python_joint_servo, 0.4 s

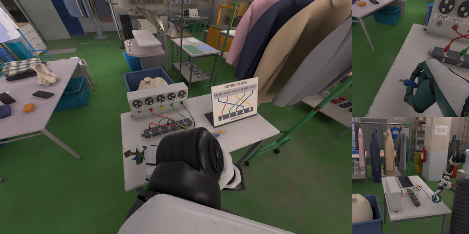R joints -36 17 131 -12 -60 87, 290 -305 871, 37 31 -88, 51 -85 -9, 2, tips 17 34 106, 19 58 107, 6 45 63, -10 42 56, -22 42 51. Torso joints 408. Base. Head -76 46. Camera 11 -82 1512, 17 -67 -72, -97 -25 1
arm.servo_j([-0.633, 0.290, 2.294, -0.217, -1.053, 1.515])
arm.gripper.move(0.002)
arm.move_thumb(0.017, 0.034, 0.106)
arm.move_index(0.019, 0.058, 0.107)
arm.move_middle(0.006, 0.045, 0.063)
arm.move_ring(-0.010, 0.042, 0.056)
arm.move_little(-0.022, 0.042, 0.051)
torso.move(0.408)
base.move(0.000, 0.000, 0.000)
head.move(-1.321, 0.801)

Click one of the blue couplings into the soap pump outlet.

arm.servo_j([-0.379, 0.299, 2.262, -0.142, -1.376, 1.797])
arm.gripper.move(0.000)
arm.move_thumb(0.019, 0.044, 0.101)
arm.move_index(0.020, 0.049, 0.103)
arm.move_middle(0.006, 0.044, 0.063)
arm.move_ring(-0.011, 0.043, 0.056)
arm.move_little(-0.021, 0.042, 0.051)
